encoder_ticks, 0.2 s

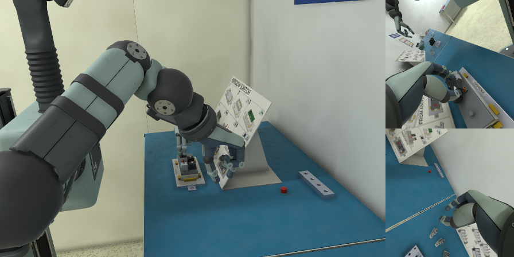R joints 154 69 72 127 80 -19 -47, 399 -262 233, 1 0 -100, 94 33 1, 8, tips 12 25 105, 13 54 105, 5 36 62, -8 34 55. L joints 145 62 34 124 32 -39 -111, 368 186 86, -1 -10 -100, 5 99 -10, 24, tips 12 -19 104, 20 -56 105, 6 -56 105, -8 -36 46. Torso joints 664. Base. Camera 279 -763 517, 13 93 -35, 99 -16 -6
3796,2831,2865,3490,2959,1837,1517,8,12,25,105,13,54,105,5,36,62,-8,34,55,3699,2757,2432,3456,2415,1605,789,24,12,-19,104,20,-56,105,6,-56,105,-8,-36,46,664,0,0,2048

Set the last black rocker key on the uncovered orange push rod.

3796,2831,2865,3490,2959,1837,1517,8,13,25,105,13,54,105,5,36,62,-8,34,55,3689,2754,2428,3456,2408,1610,782,10,12,-33,101,19,-51,104,5,-47,101,-8,-37,46,664,0,0,2048
